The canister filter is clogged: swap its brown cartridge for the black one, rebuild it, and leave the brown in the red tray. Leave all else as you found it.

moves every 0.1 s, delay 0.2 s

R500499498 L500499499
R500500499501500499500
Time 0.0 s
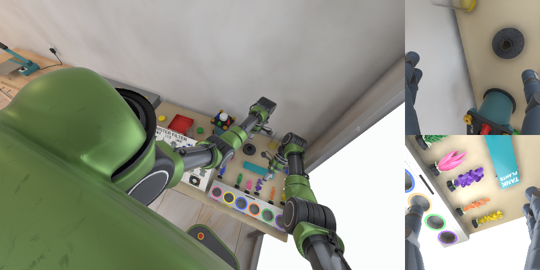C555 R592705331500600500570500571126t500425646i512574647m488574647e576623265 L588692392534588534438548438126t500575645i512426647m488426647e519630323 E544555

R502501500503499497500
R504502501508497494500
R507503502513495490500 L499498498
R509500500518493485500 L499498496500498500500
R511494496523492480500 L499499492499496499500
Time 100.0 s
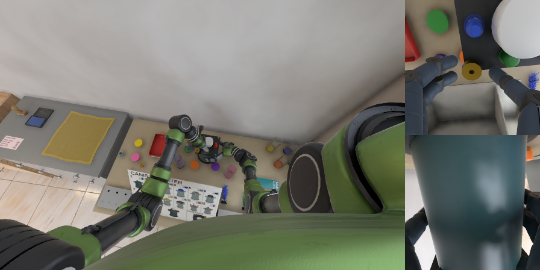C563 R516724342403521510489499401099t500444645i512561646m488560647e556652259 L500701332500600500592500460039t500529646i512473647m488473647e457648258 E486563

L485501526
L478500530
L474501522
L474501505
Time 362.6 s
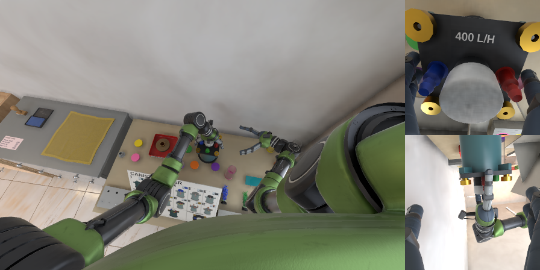C563 R560698344403522511489500401126t500425645i512574647m488574647e559652261 L516706342500600500598500478126t500572646i512429647m488429647e464644266 E486563

Lt500487504i500511504m500510504
Lt500470505i500524505m500524505
Lt500456502i500536504m500535504
L499496499m500535503
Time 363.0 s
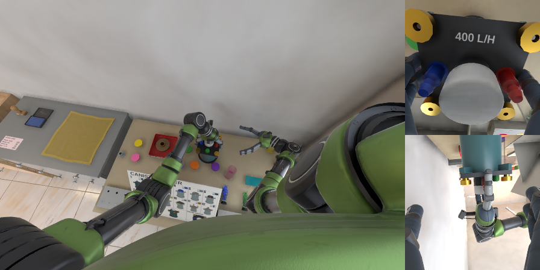C563 R560697344403522511489500401126t500425645i512574647m488574647e559652261 L516706342500600500598500478115t500565646i512433647m488433647e464644266 E486563

L499491499t500456499i500537502m500537502
L499482499
L499473500
L502465503501502499500
L505460507501505500500
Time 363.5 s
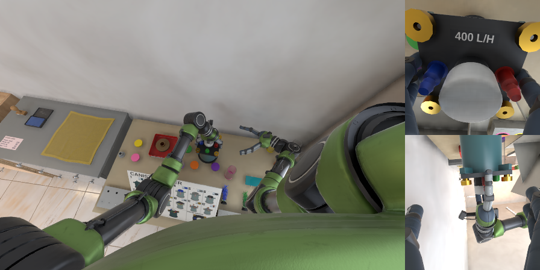C563 R560698344403522511489500401126t500425645i512574647m488574647e559652260 L516706341500600500598500478113t500564646i512434647m488434647e463644266 E486563

L509467515500509500500
L513476522500513500500
L514486525500515500500
L514492525500515500500
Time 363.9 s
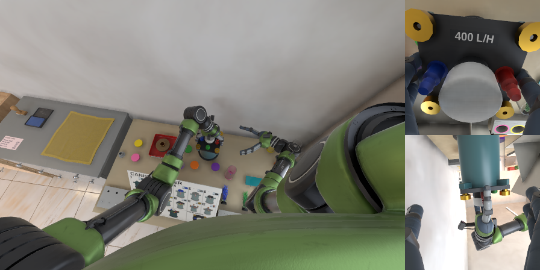C563 R560697343403522511489500401126t500425645i512574647m488574647e559652261 L517696343500600500597500474113t500564646i512434647m488434647e465643269 E486563

L511494519500512500500
R499499498 L507495512500508500500
L503494505
L501494501501502499500
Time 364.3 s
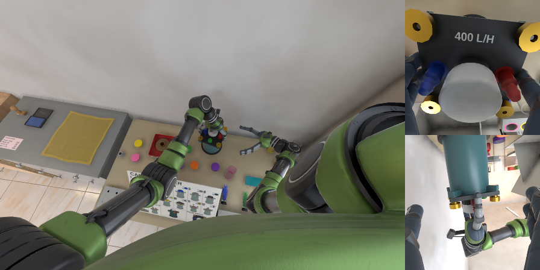C563 R560698343403522511489500401126t500425645i512574647m488574647e559652260 L522695351500600500591500459113t500564646i512434647m488434647e470636279 E486563

hold
hold
hold
hold
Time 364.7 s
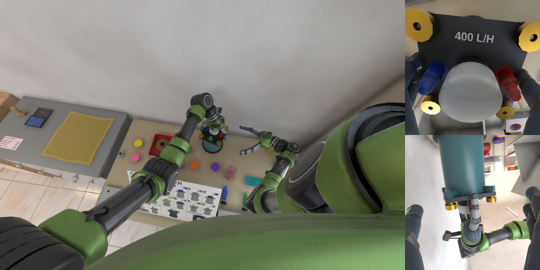C563 R560698343403522511489500401126t500425645i512574647m488574647e559652260 L523695353500600500590500455113t500564646i512434647m488434647e471635281 E486563

hold
L500496498
L501498497
L501501497
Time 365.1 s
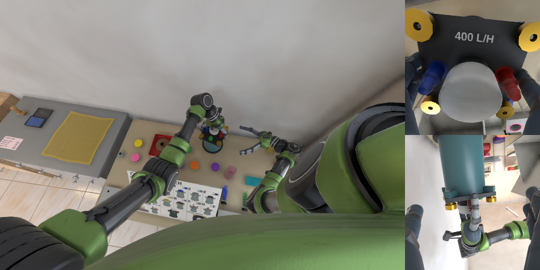C563 R560698343403522511489500401126t500425645i512574647m488574647e559652260 L523695353500600500590500455113t500564646i512434647m488434647e471635281 E486563

L500502497
L500502498
L499502499
L499502499
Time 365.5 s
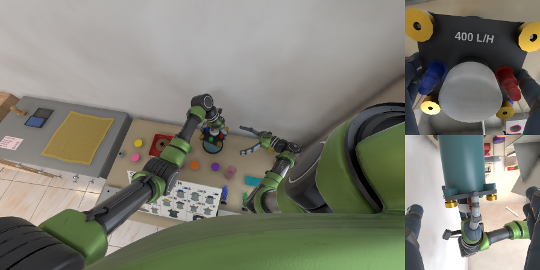C563 R560698343403522511489500401126t500425645i512574647m488574647e559652260 L523697352500600500590500455113t500564646i512434647m488434647e471635281 E486563

L499502499
L499501499
L500501498
L500502498
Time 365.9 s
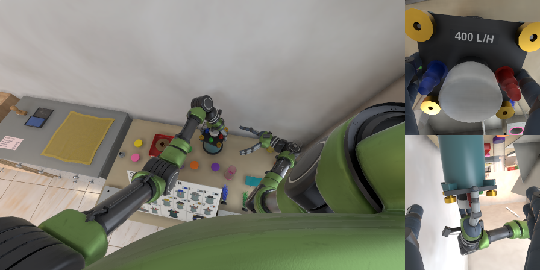C563 R560698343403522511489500401126t500425645i512574647m488574647e559652260 L523699352500600500590500455113t500564646i512434647m488434647e471634281 E486563

L500502498
L499502499
L499502499
L499502499
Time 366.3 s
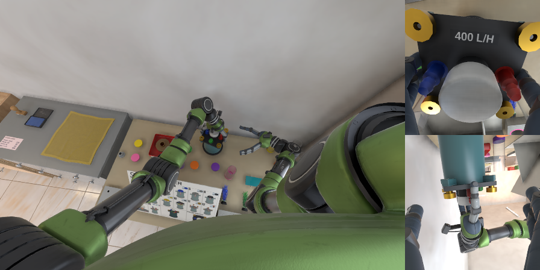C563 R560698343403522511489500401126t500425645i512574647m488574647e559652260 L523701352500600500590500455113t500564646i512434647m488434647e471634282 E486563

L499502498
L499502498
L499502498
L500502499
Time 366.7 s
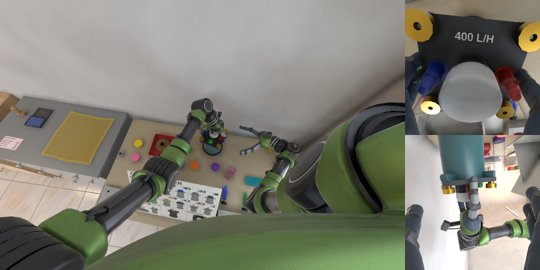C563 R560698343403522511489500401126t500425645i512574647m488574647e559652260 L523704352500600500590500456113t500564646i512434647m488434647e471634282 E486563

L500501499
L500500499
L499499498
hold
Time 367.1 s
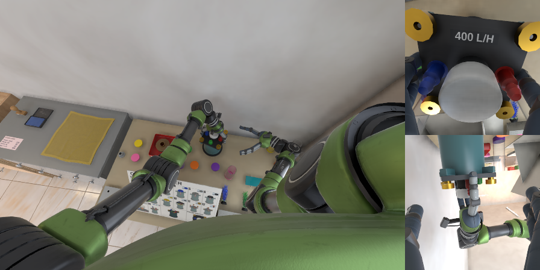C563 R560698343403522511489500401126t500425645i512574647m488574647e559652260 L523706352500600500590500456113t500564646i512434647m488434647e472633283 E486563

hold
hold
Lt500459500i500535502m500536502
L499502499t500480503i500517503m500517503
L499501499t500501500i500499500m500499500
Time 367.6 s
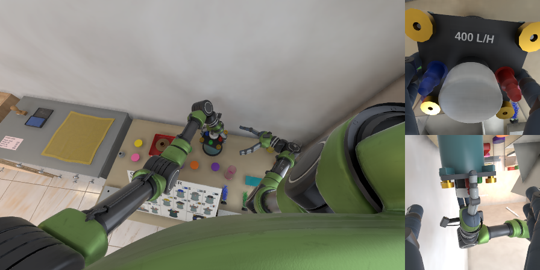C563 R560698344403522511489500401126t500425645i512574647m488574647e559652261 L523706353500600501590500456113t500564646i512434647m488434647e472633283 E486563

L499500498t500501500i500498500m500498500
L499497498t500502500i500497500m500497500
L499486498t500503501i500497501m500497501
L499473498t500508500i500496500m500496500
L499458493
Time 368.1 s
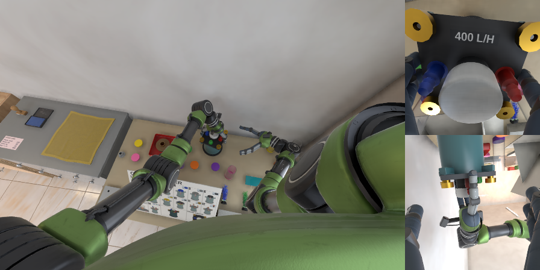C563 R560698344403522511489500401126t500425645i512574647m488574647e559652261 L523706353500600501590500456120t500567645i512430647m488431646e472633283 E486563

L500451484500499500500
L501455469500498500500i500499500m500499500
L501467453500497501500
L501480439499496501500
